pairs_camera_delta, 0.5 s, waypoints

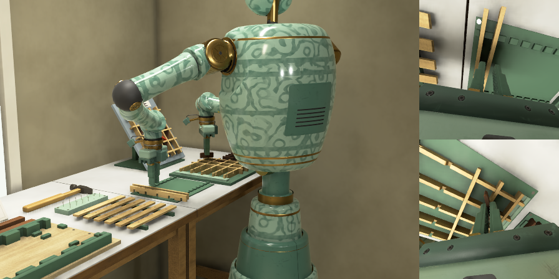R -12 53 2292, 0 98 20, -20 -20 96, 5. L -198 147 1927, 0 98 20, 51 -17 85, 16. Base. Camera 569, 0 -98 -20

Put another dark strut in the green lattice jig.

R: position x=-12 y=+13 z=-14 rotation rx=-0.5 ry=-3.1 rz=-0.3 grip=-5 | L: position x=-1 y=+0 z=+0 rotation rx=-0.1 ry=-0.1 rz=+0.0 | base forward=+0 left=+0 turn_left=+0.0
